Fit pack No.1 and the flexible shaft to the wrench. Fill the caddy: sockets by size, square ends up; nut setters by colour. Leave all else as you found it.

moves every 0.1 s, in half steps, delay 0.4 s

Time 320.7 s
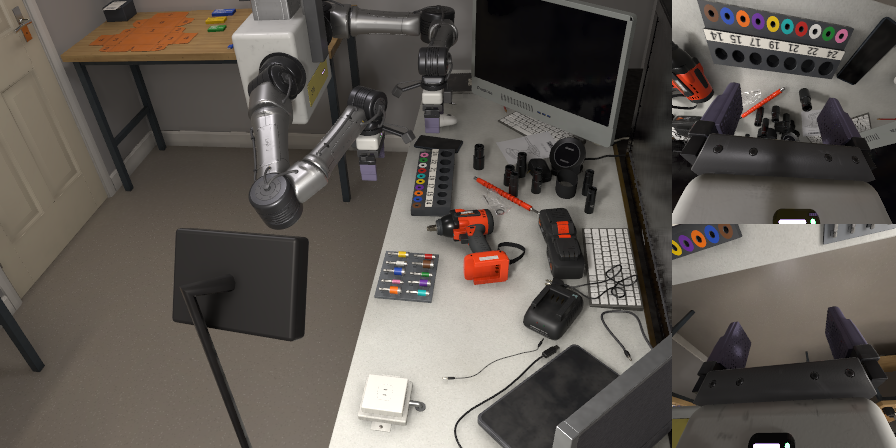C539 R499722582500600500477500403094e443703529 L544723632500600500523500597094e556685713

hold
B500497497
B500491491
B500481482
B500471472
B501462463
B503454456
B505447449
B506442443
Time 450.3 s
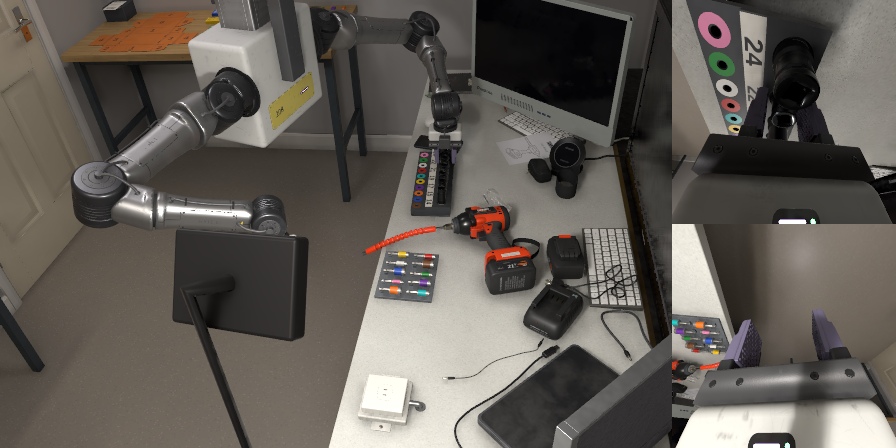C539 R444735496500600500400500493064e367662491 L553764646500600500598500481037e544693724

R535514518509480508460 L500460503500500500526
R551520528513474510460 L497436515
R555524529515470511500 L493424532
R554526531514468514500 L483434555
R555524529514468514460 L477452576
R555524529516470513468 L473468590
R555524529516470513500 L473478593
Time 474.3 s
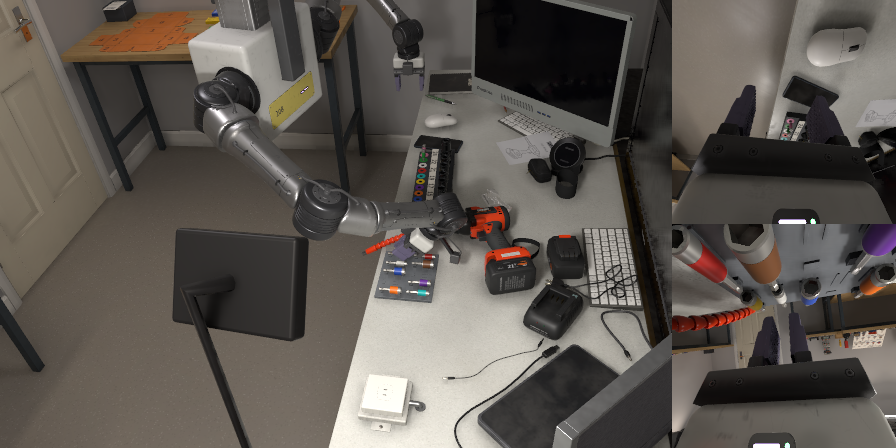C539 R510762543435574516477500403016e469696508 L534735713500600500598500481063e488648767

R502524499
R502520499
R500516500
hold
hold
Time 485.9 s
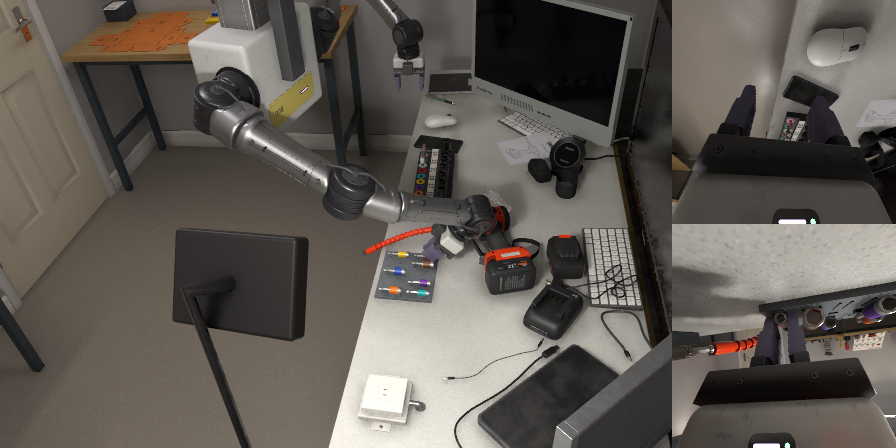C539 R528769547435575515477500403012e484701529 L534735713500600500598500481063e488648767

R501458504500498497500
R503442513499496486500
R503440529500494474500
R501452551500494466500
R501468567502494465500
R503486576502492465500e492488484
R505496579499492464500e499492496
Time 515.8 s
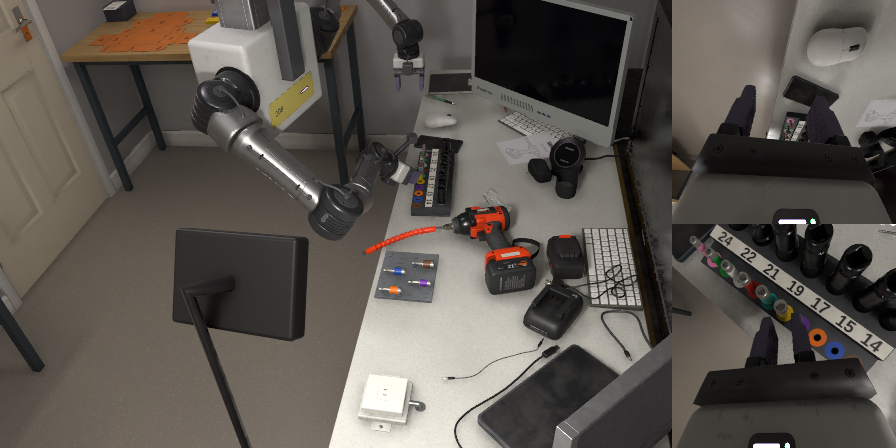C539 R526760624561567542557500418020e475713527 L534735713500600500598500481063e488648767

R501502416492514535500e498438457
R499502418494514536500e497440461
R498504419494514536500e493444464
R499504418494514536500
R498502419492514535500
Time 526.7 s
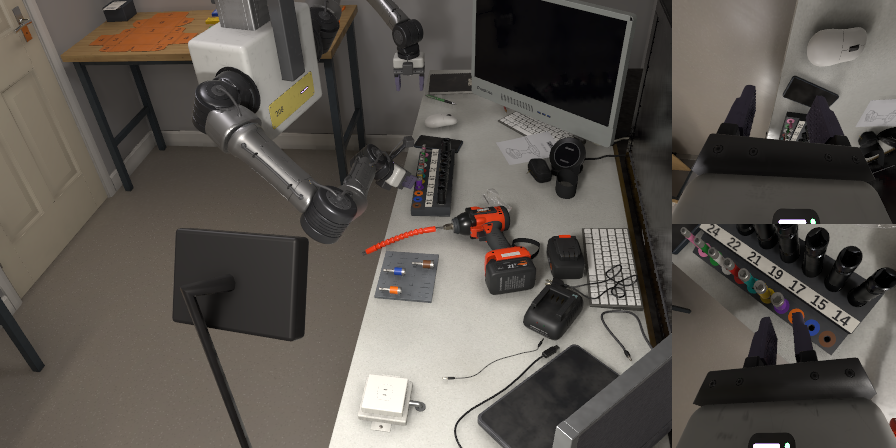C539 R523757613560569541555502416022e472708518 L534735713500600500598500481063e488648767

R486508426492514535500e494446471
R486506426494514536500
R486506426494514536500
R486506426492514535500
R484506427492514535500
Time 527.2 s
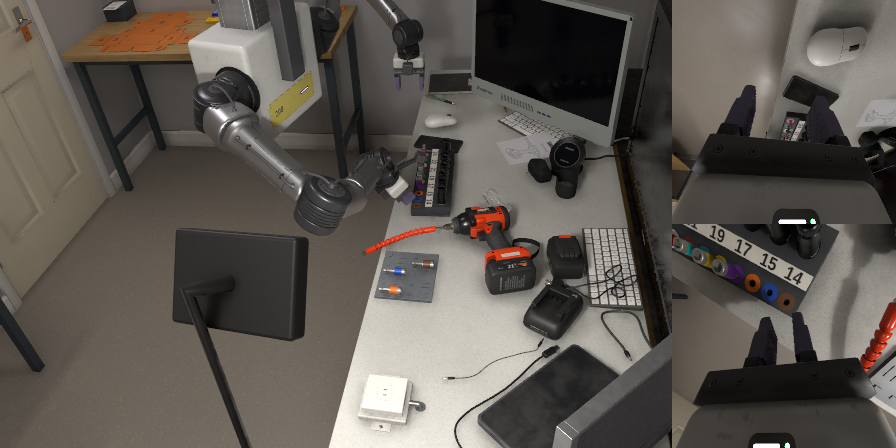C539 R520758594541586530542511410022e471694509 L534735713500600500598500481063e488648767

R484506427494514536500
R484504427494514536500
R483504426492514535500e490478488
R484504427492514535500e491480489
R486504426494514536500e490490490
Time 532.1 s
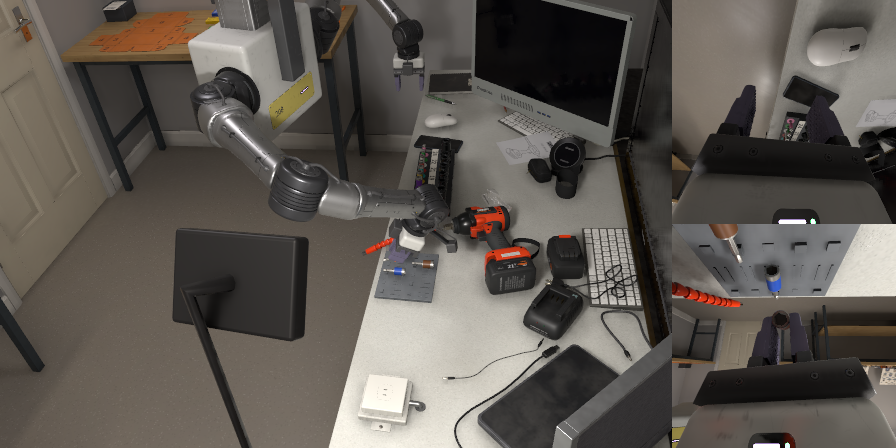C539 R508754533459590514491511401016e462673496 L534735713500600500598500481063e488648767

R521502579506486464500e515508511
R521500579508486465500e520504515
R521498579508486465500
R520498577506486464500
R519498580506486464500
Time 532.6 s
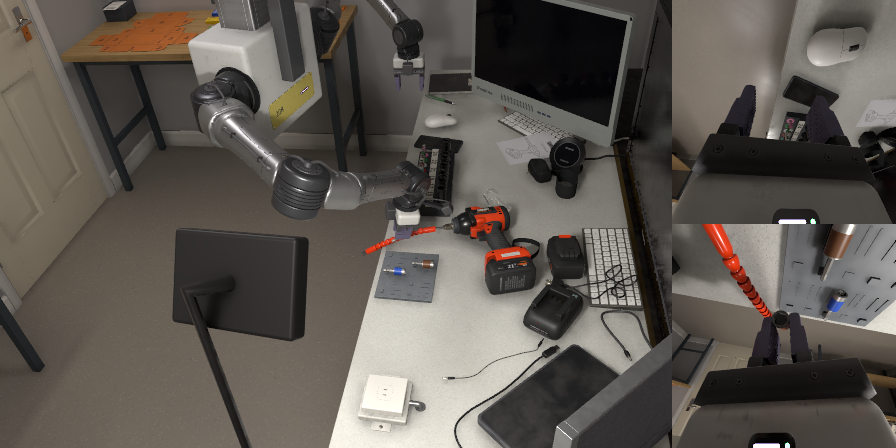C539 R513754554489598516509517402016e464674497 L534735713500600500598500481063e488648767

R519498580508486465500
R519498580508484465500
R518496578506484464500
R520496577506486464500e517546530
R518496578506486464500e516550531
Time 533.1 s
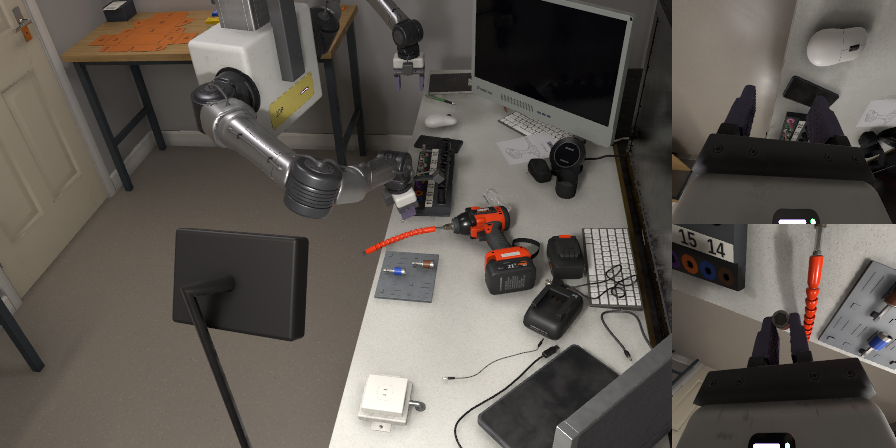C539 R519754575519596522528516405016e469677502 L534735713500600500598500481063e488648767

R519496580506486464500e514556535
R518498576508486465500e509560536
R515506565507488468500e502558534
R512516549504490473500
R507526528503492482500
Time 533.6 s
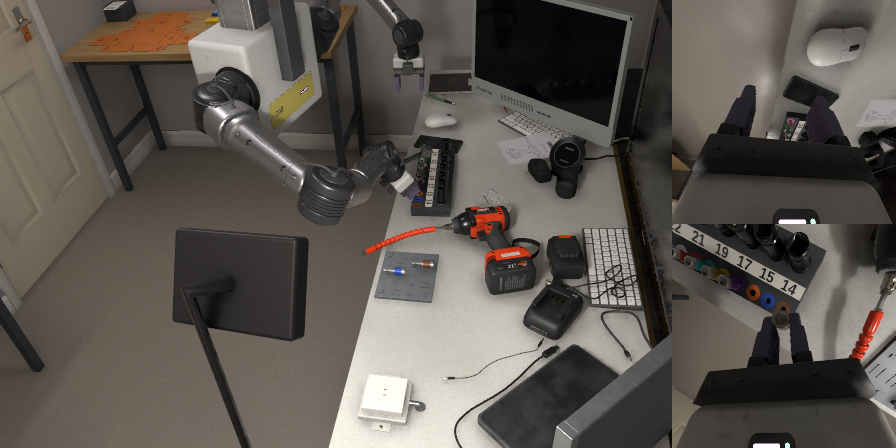C539 R524753597545584532545510411016e474689510 L534735713500600500598500481063e488648767

R503530513501496489500
R501520502501498494500
hold
R500502497
hold
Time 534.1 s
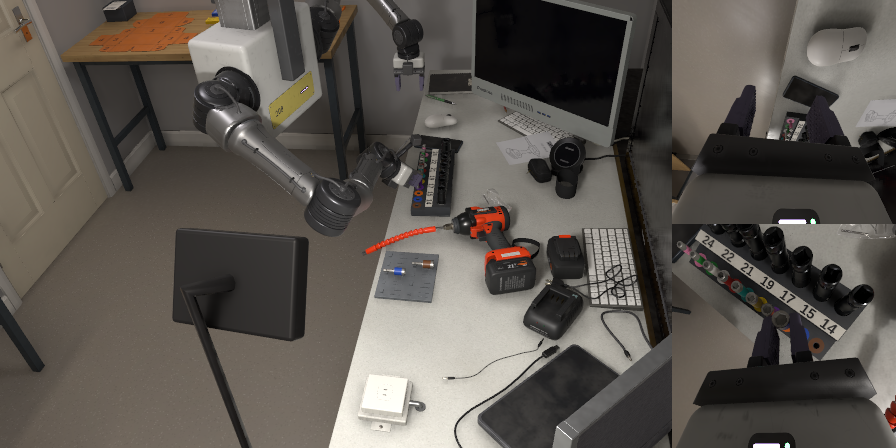C539 R528756612560568541555501417016e475703518 L534735713500600500598500481063e488648767

hold
R500504500
R502508499
R500512500
R500512500
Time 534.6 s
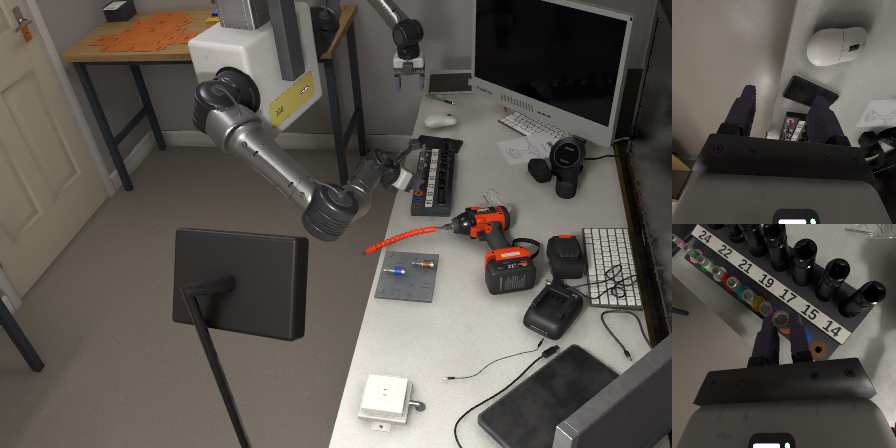C539 R528759612562566542556500417016e473706518 L534735713500600500598500481063e488648767

R500510500
R500510500
R500512500
R500512500
R500510500
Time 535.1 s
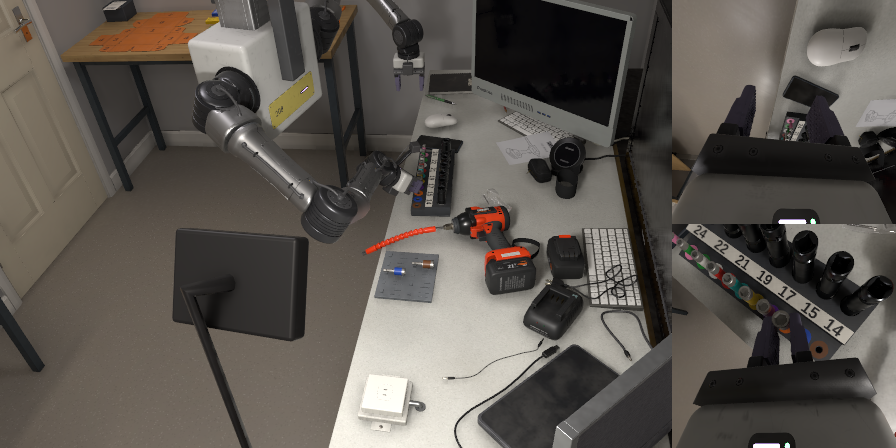C539 R528761612562567542556500417016e473708519 L534735713500600500598500481063e488648767

hold
R500502500500500500510
R502502499500500500507
hold
hold
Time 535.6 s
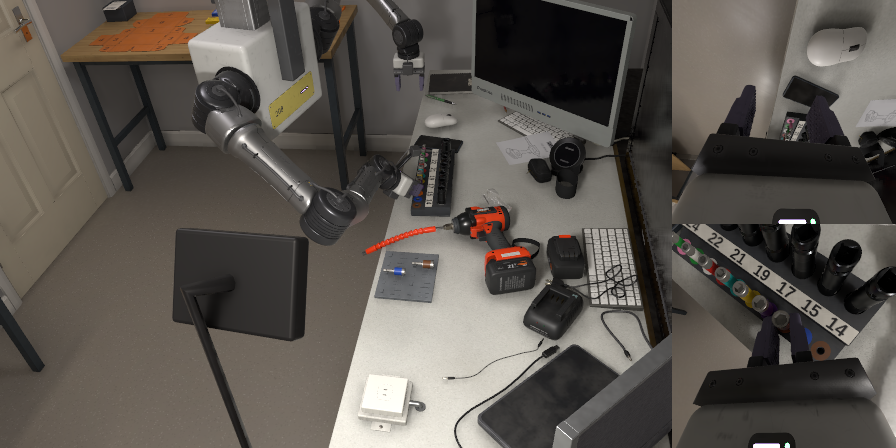C539 R528764612562567542556500417016e472710519 L534735713500600500598500481063e488648767

hold
hold
hold
hold
hold
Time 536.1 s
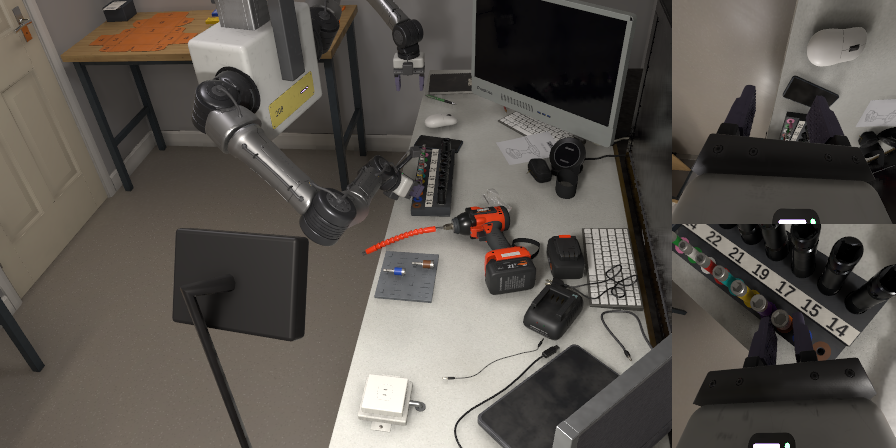C539 R528764612562567542556500417023e472710520 L534735713500600500598500481063e488648767

hold
R485492492
R473482483
R473470480e491478474
R480462483
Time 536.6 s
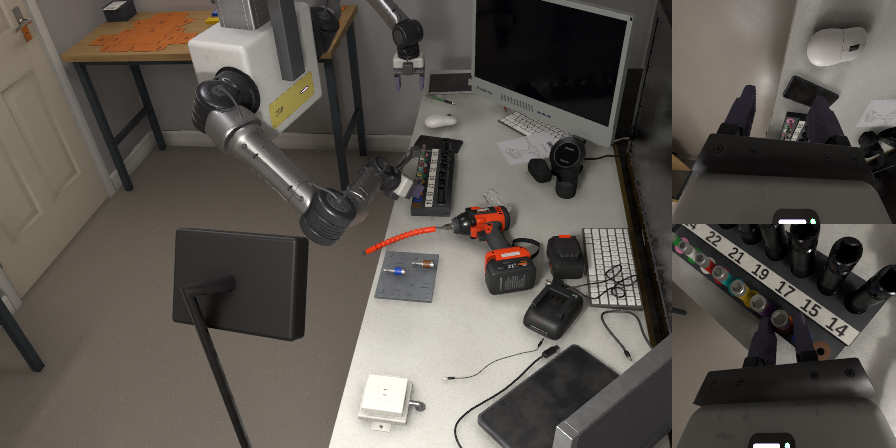C539 R528764612562567542556500417023e472710520 L534735713500600500598500481063e488648767

R487468475499504508500
R491484461497508518500
R492496450495510528500
R492502444493512532500
R491504442494514534500e509440480
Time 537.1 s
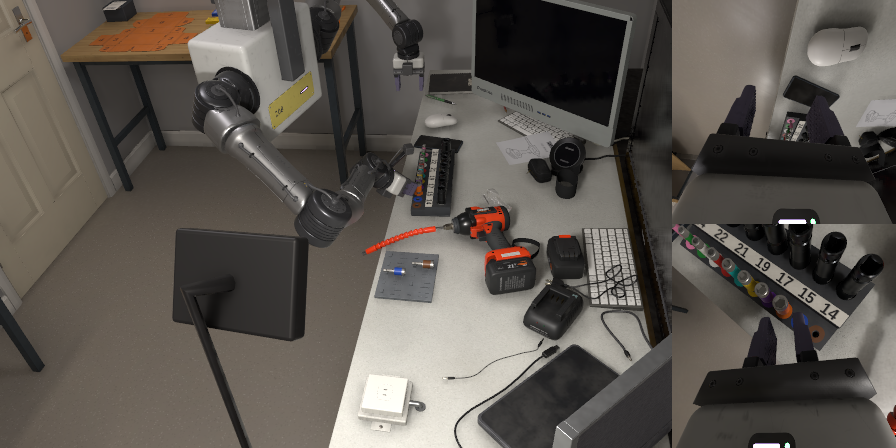C539 R523759608562566542556500417023e469706514 L534735713500600500598500481063e488648767

R490506444495514535500
R488504442494514536500
R488504442492514535500
R490504444492514535500
R490504444492514535500
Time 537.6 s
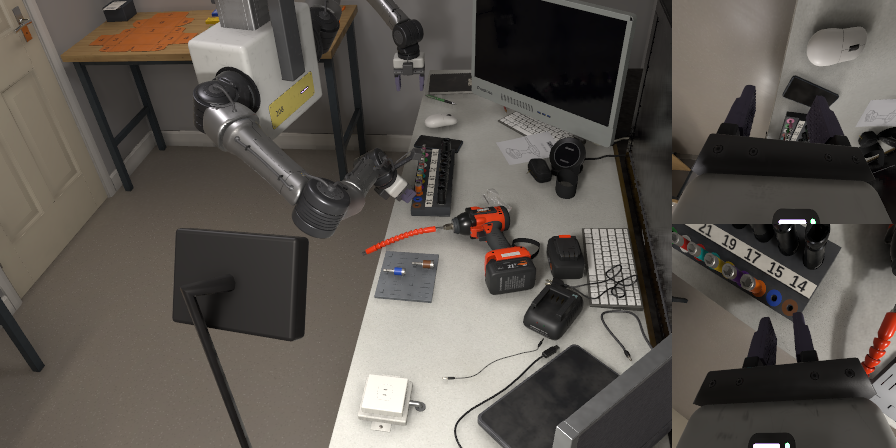C539 R520757595548582533546509412023e470693508 L534735713500600500598500481063e488648767

R490502444495514535500
R488502442494514536500
R487502443492514535500e496476493
R487502443492514535500e499480496
R487502443495514535500e496488495
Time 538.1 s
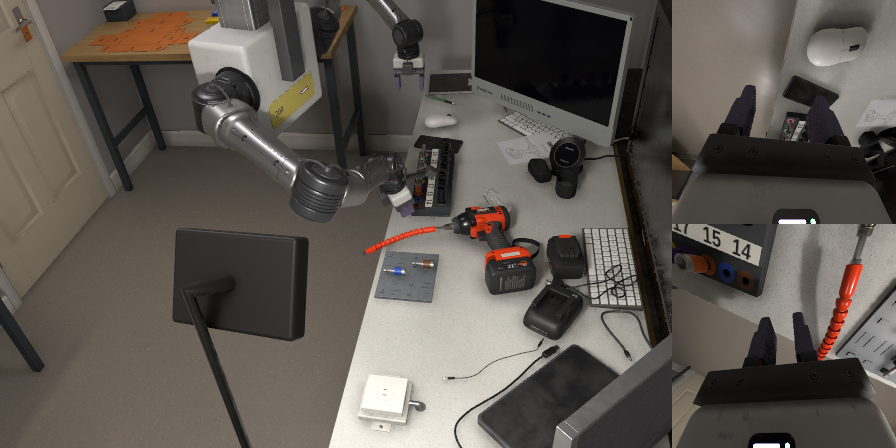C539 R518758580523595523530516406023e471681504 L534735713500600500598500481063e488648767

R487500443495514535500e497492497
R488500445492514535500
R490500444492514535500
R490500444492514535500
R488500445492514535500
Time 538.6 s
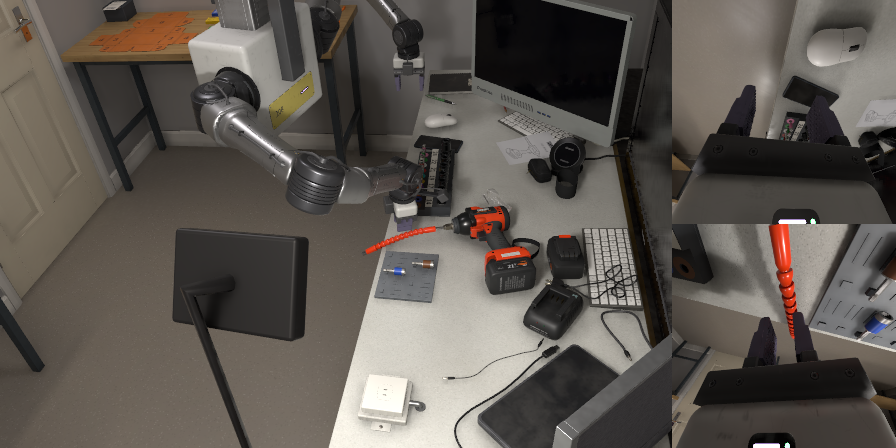C539 R514759564493598517512518402023e470675502 L534735713500600500598500481063e488648767

R488500445492514535500
R488498445494514534500
R488498445494514534500
R489502449494514534500
R492512462494512531500
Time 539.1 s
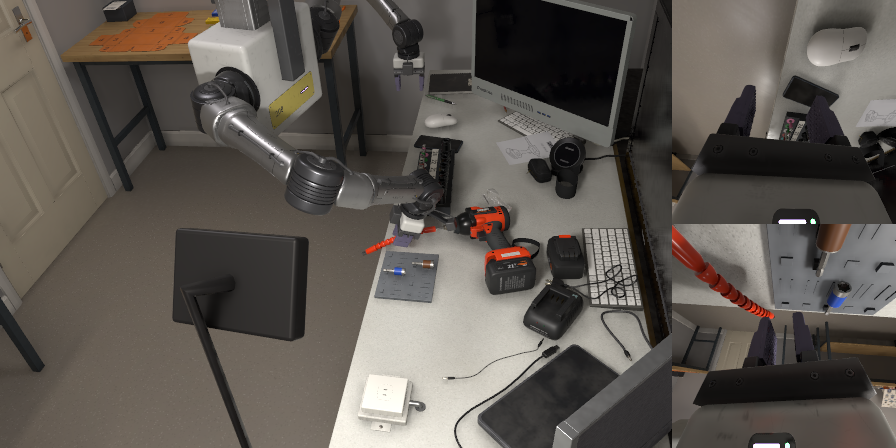C539 R511758549464592514494512401023e470675502 L534735713500600500598500481063e488648767

R495520478495510525500e522520523
R497516490496504514500
R500506497498500504500
hold
hold
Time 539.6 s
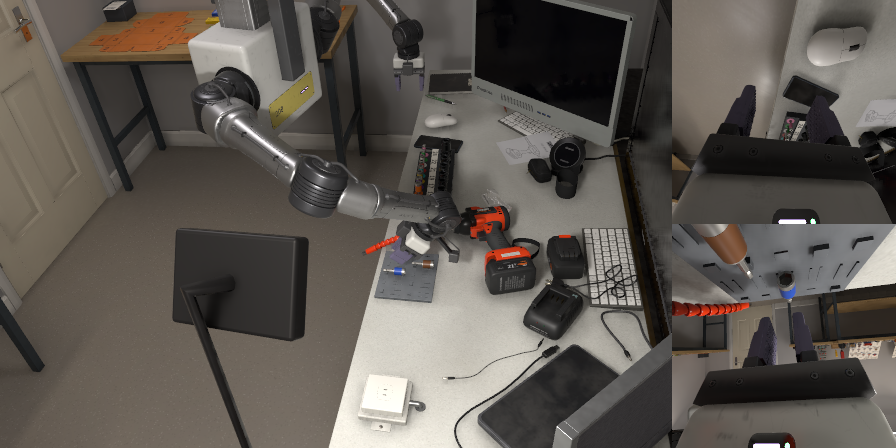C539 R508759536440578516478503402023e472679504 L534735713500600500598500481063e488648767

R498512501
R498522501
R498528501
R500526500
R499522498
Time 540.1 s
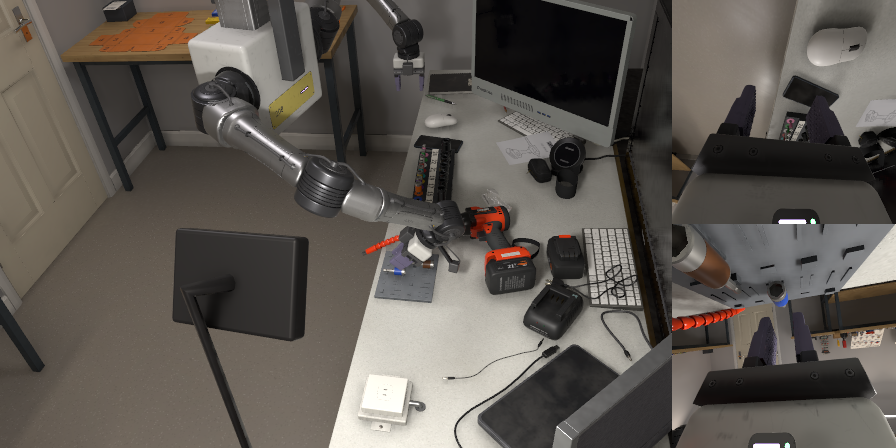C539 R508761535435574516476500403023e474681507 L534735713500600500598500481063e488648767

R500516497
R500510500
hold
hold
R500498500500500500477
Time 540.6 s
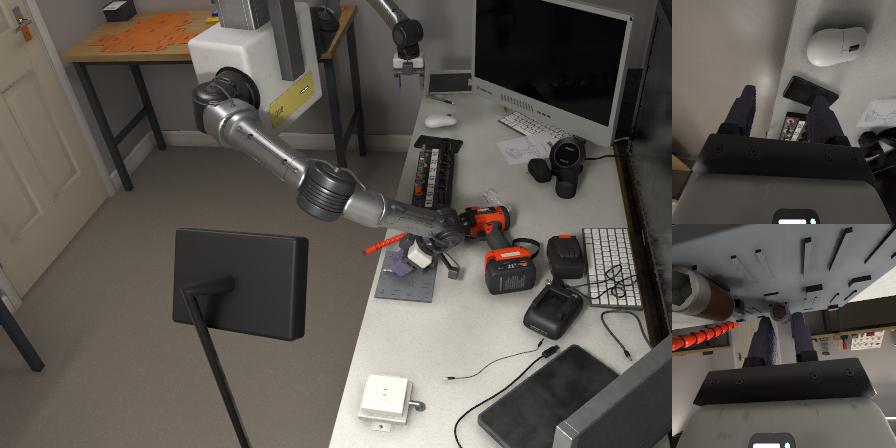C539 R508767535435574516477500403023e474685508 L534735713500600500598500481063e488648767

hold
R500500500
R500502500
hold
hold
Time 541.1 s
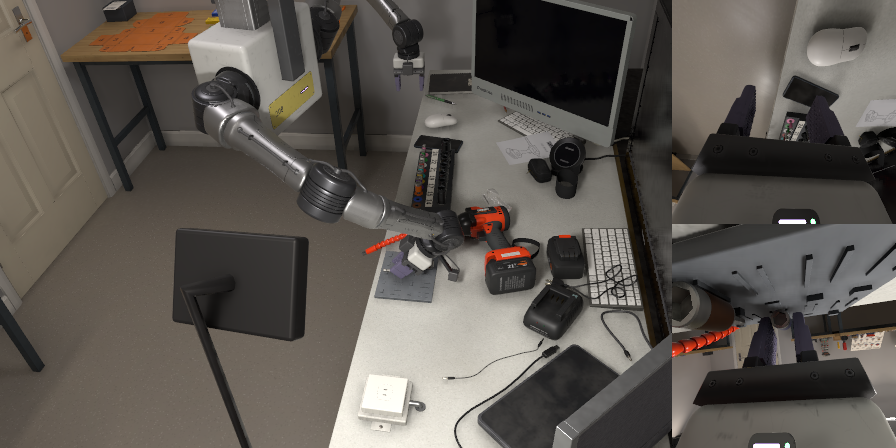C539 R508768535435574516477500403023e474686509 L534735713500600500598500481063e488648767

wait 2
R500480500
R500458503499498496500
R505448509503494485500
R508450519505490472500e480446470
R511456532506486466500
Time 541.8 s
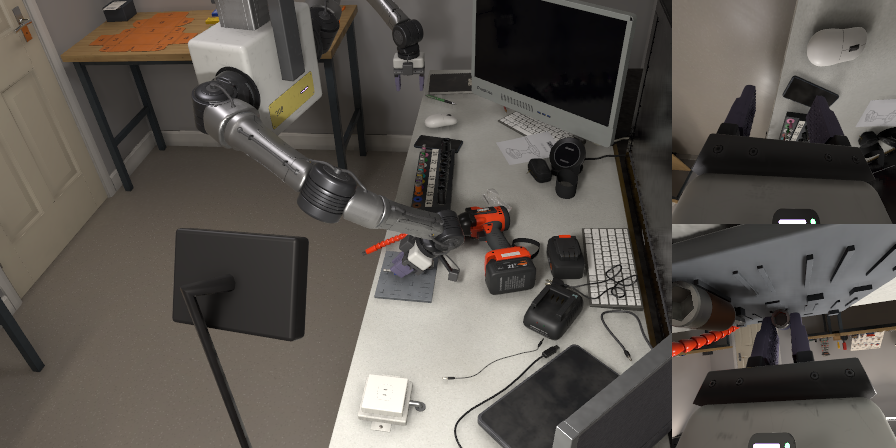C539 R508768535435574516477500403018e474686509 L534735713500600500598500481063e488648767

R512466542506486466500
R515478550508486465500
R516490557508486465500
R517496558508486465500
R516500560508486465500
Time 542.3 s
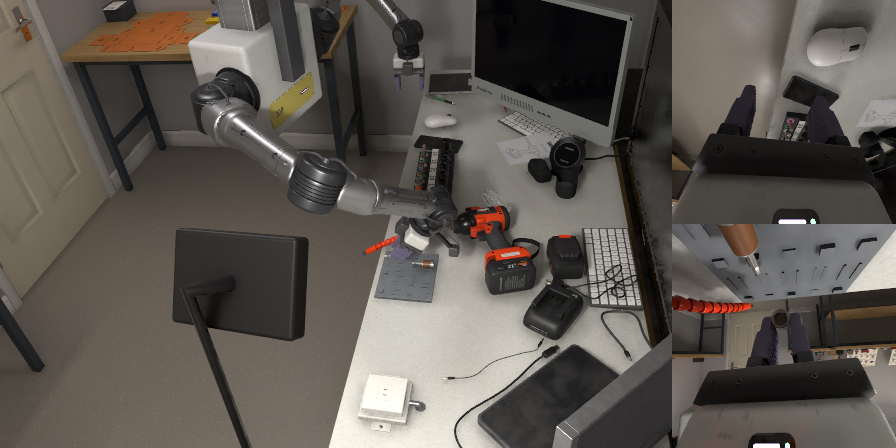C539 R509757539448584514484506401018e470675503 L534735713500600500598500481063e488648767

R514500558508486465500e501496502
R514500558508486465500e508496506
R517500558506486466500
R516502560506486466500
R516498560506486464500
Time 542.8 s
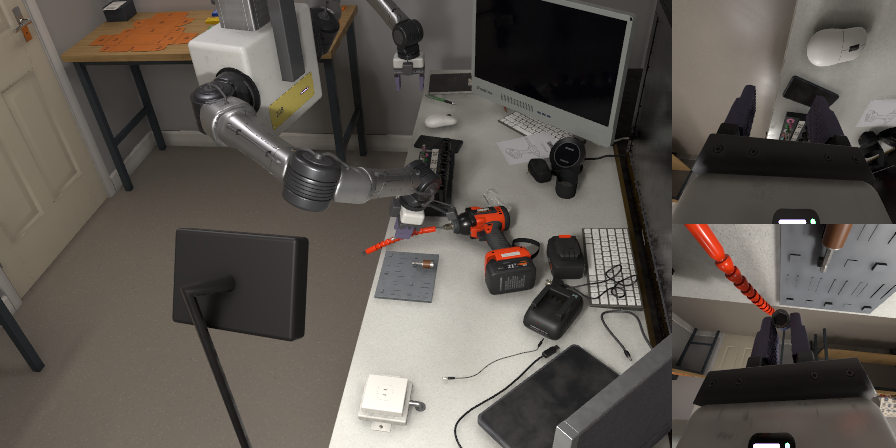C539 R513754554476596514501515401018e469672501 L534735713500600500598500481063e488648767

R516500560506486464500
R516498560508486465500
R516498560508486465500
R516498560508486465500
R516498560505486465500
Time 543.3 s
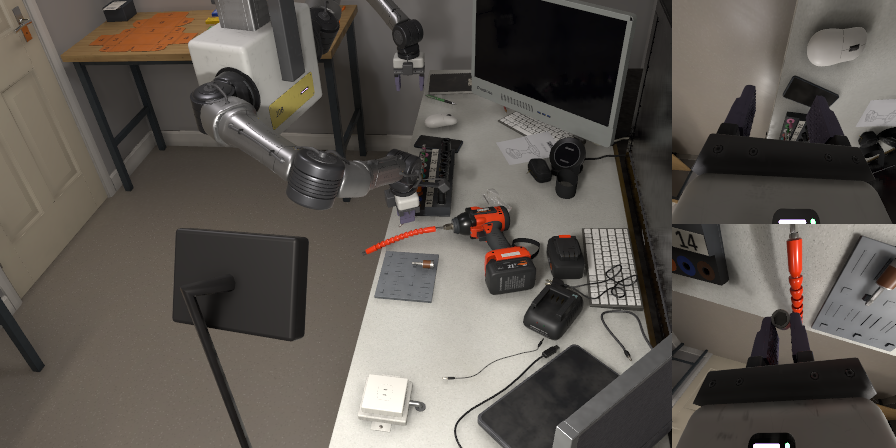C539 R517754570505598518519517403018e471673503 L534735713500600500598500481063e488648767

R516498560505486465500
R514496561508484465500e504546517
R513496559508484465500e501548517
R514498558506486464500e499556521
R512508552506488466500
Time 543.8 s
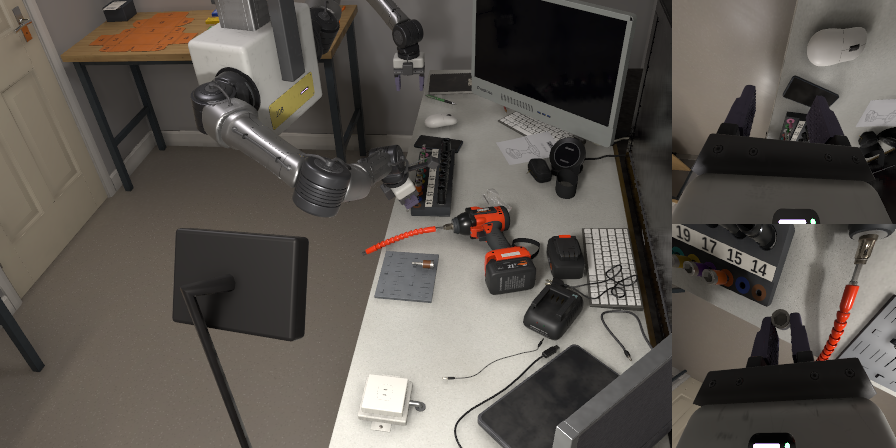C539 R522754586533591527537513408018e473680506 L534735713500600500598500481063e488648767

R509518542505488472500
R506526526503492479500
R503528510503496485500
R501520502
hold
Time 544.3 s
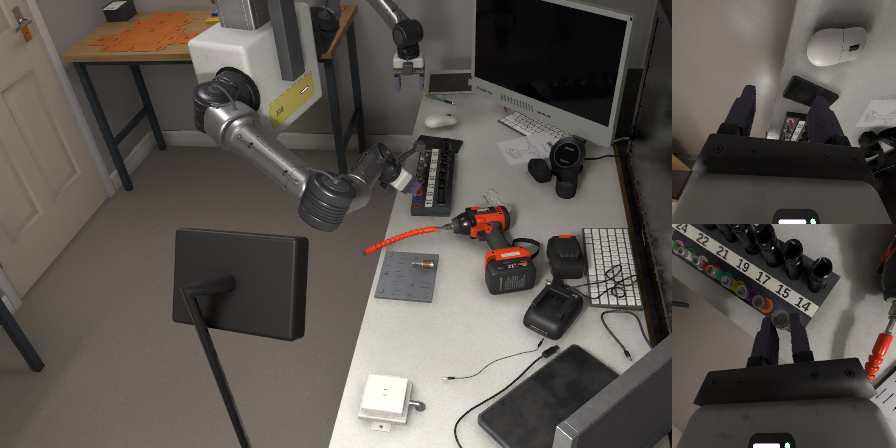C539 R526754602555574537552504415018e473694511 L534735713500600500598500481063e488648767

hold
hold
R500500500500498500500
R500504500
R503508500500498500500
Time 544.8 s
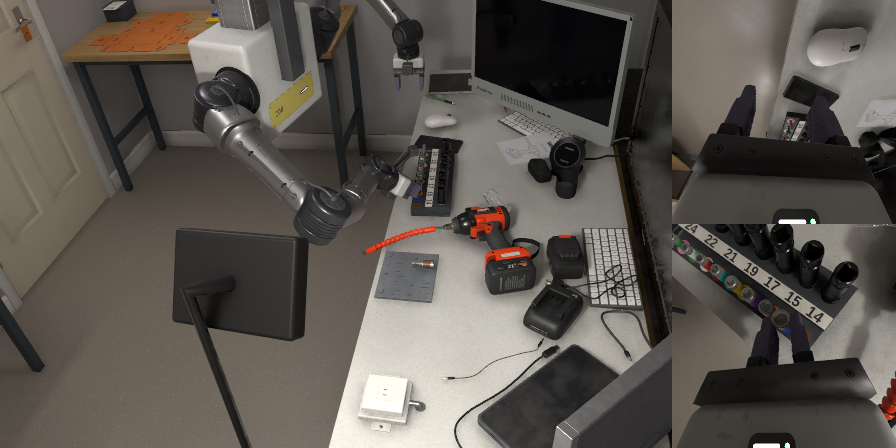C539 R526759605562567542556500417018e470704513 L534735713500600500598500481063e488648767

R501512502
R501512502
R500512500
R500512500
R500512500
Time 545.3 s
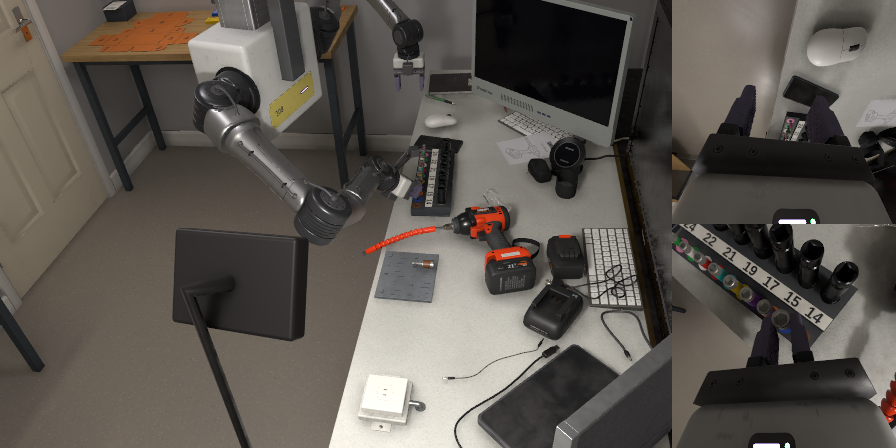C539 R527760605561567542557500418018e470704513 L534735713500600500598500481063e488648767

R500510500
R502508499
R502504499500500500510
R502502499500500500507
hold
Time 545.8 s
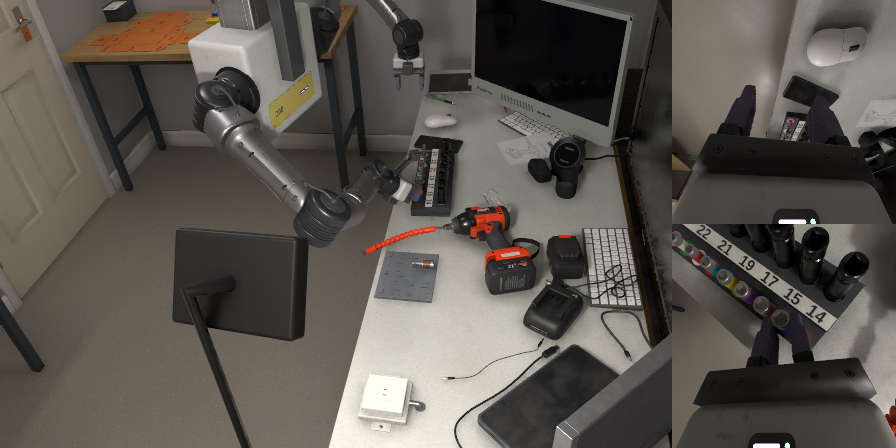C539 R527763605561567542557500418018e469706514 L534735713500600500598500481063e488648767

hold
hold
R500500500
hold
hold
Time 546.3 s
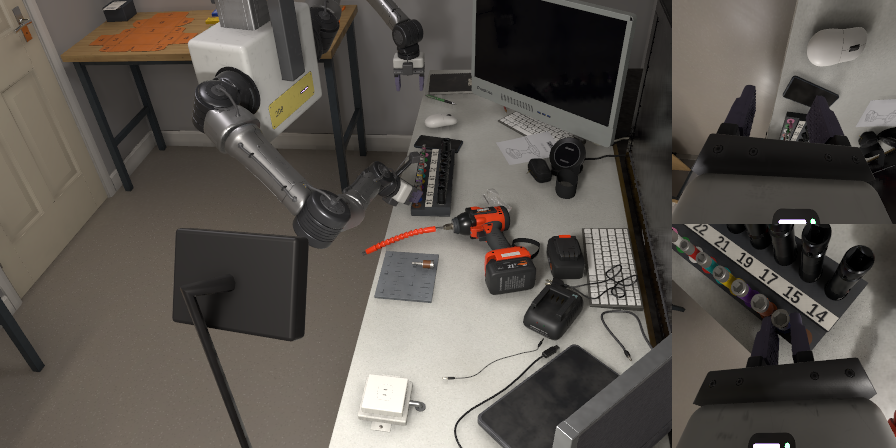C539 R527764605561567543557500418018e469707514 L534735713500600500598500481063e488648767

hold
hold
R487492490e497490490
R475482482
R473470480
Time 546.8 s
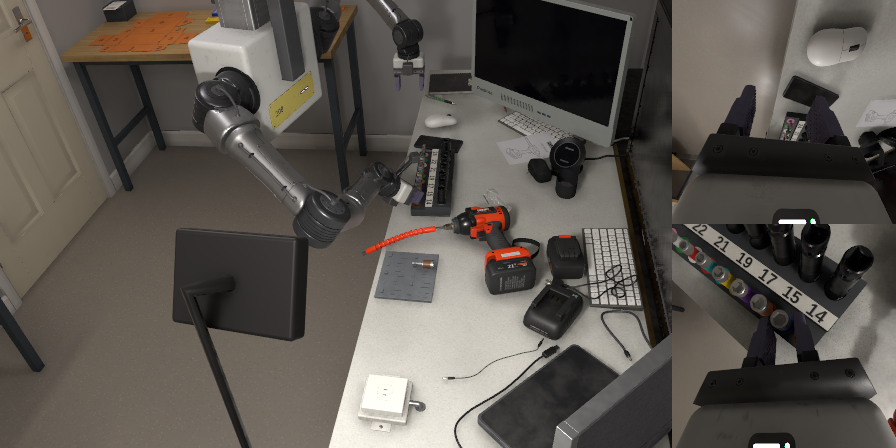C539 R527764605561567542557500418025e469707514 L534735713500600500598500481063e488648767

R480464483498500501500
R492470478496504508500
R500482466497508518500
R506494456496510527500
R506502451494512531500e522436492
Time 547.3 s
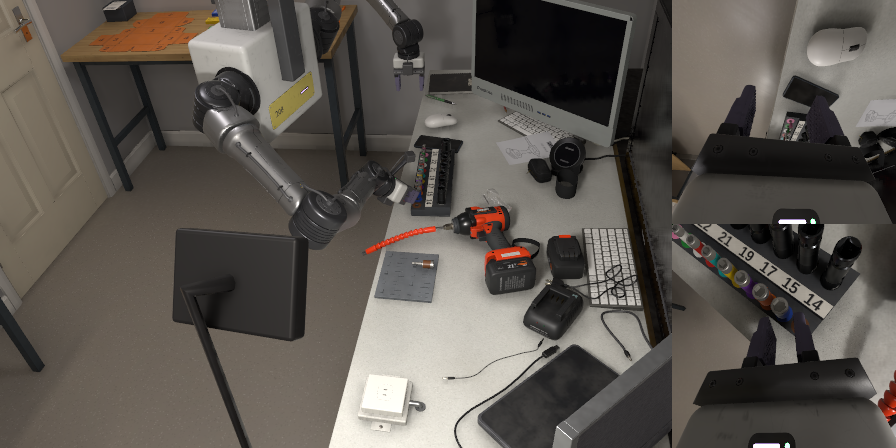C539 R523761602561567542557500418025e467704510 L534735713500600500598500481063e488648767

R506504451494514534500e526430497
R504504452492514535500e523436499
R504504452492514535500e521442503
R504504452492514535500e519444505
R506502451494514534500e517446504
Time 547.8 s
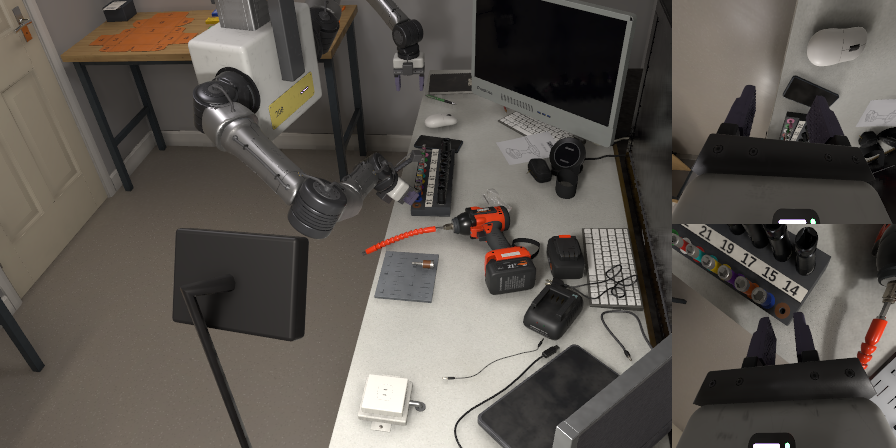C539 R522757593551578536550507414025e469691506 L534735713500600500598500481063e488648767

R504502452495514535500
R502502452494514536500
R503502453492514535500
R503502453492514535500
R502502452492514535500
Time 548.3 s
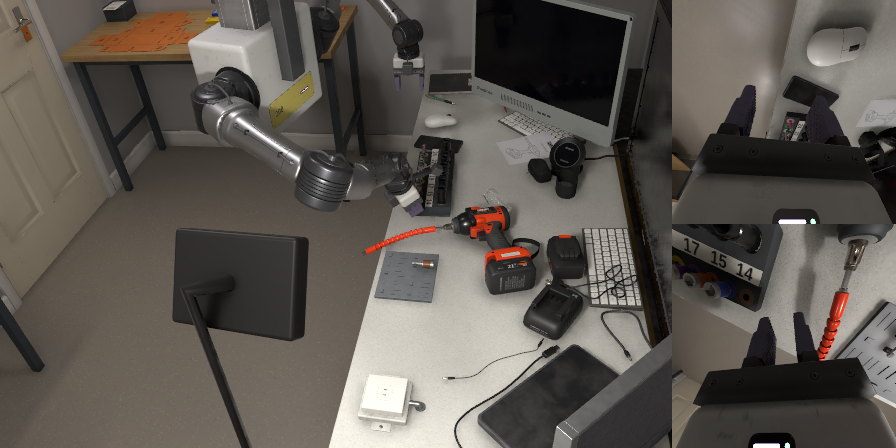C539 R524758580528593525535515407025e474676506 L534735713500600500598500481063e488648767

R502500452494514534500
R503502453494516534500
R503502453492516535500
R503500453492514535500
R504498452494514534500
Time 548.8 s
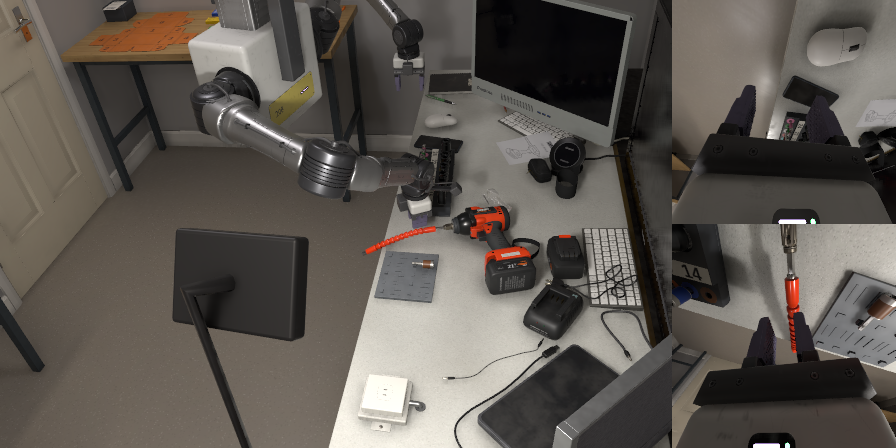C539 R525758567499598517517517403025e477671508 L534735713500600500598500481063e488648767

R504498452494514534500
R504500455494514534500
R504500455492514535500
R503500453492514535500
R503500456494514534500
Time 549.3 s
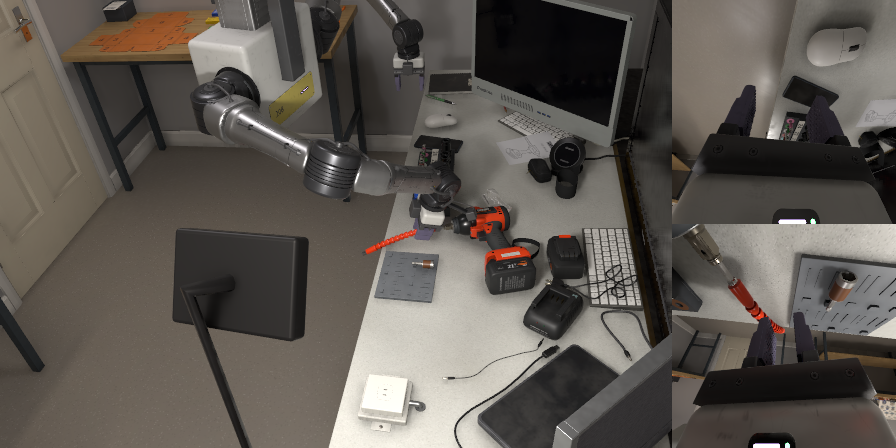C539 R525758554471595514498514401025e479673510 L534735713500600500598500481063e488648767

R502512467494512531500
R501520479493510526500
R499518493
R499508498498502504500
R500500497498500501500
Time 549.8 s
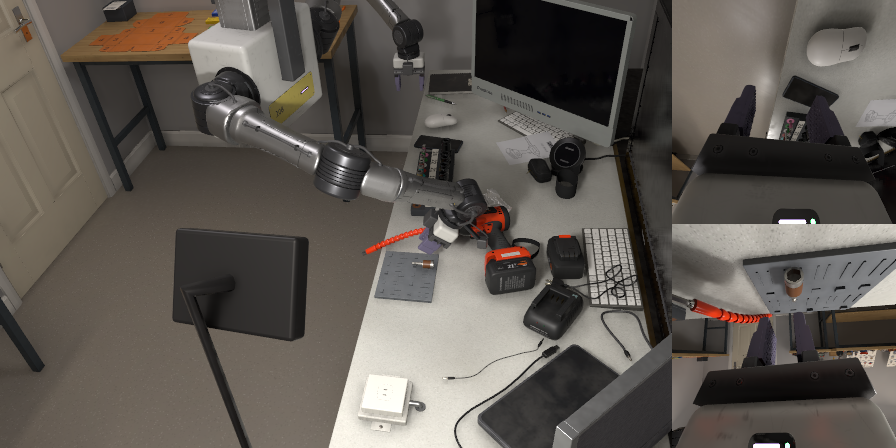C539 R526758542444581515482505402025e484679517 L534735713500600500598500481063e488648767

Re504494505
hold
hold
R500512500
R500522500
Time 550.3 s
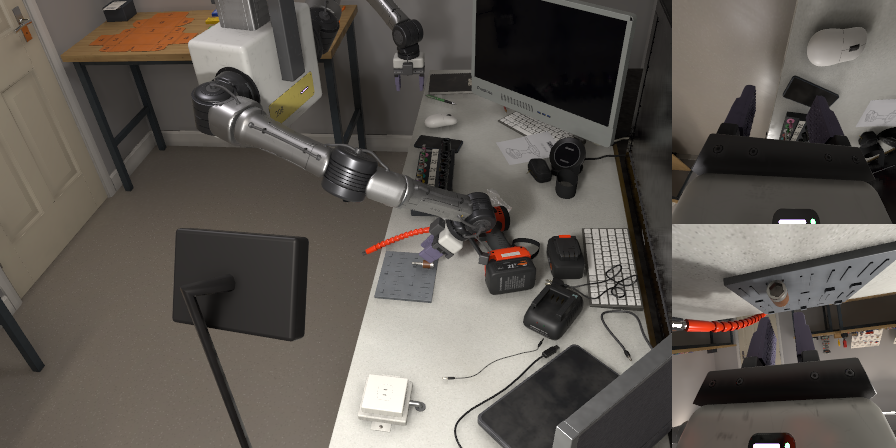C539 R526761539435574516477500403025e487685523 L534735713500600500598500481063e488648767

R498528501
R498526501
R500522500
R501516502
R501510502
